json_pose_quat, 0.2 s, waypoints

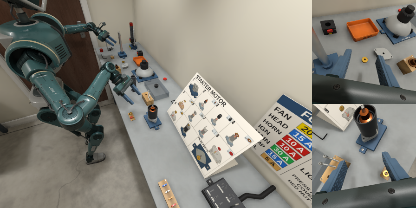R 450 -351 123, 51 -44 -74, -72 -69 -9, 70. L 455 334 164, 71 -41 -57, -50 -86 0, 49. Base. Camera 330 -933 673, 28 64 -71, 93 -37 3
{"right": {"position": [0.450, -0.351, 0.123], "rotation": [0.103, 0.852, -0.379, 0.346], "gripper": 0.070}, "left": {"position": [0.455, 0.334, 0.164], "rotation": [0.119, 0.856, -0.233, 0.446], "gripper": 0.049}, "base": [0.000, 0.000, 0.000]}

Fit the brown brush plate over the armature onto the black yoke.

{"right": {"position": [0.417, -0.261, 0.115], "rotation": [0.071, 0.829, -0.501, 0.237]}, "left": {"position": [0.455, 0.334, 0.163], "rotation": [0.118, 0.857, -0.238, 0.442]}, "base": [0.000, -0.001, 0.000]}
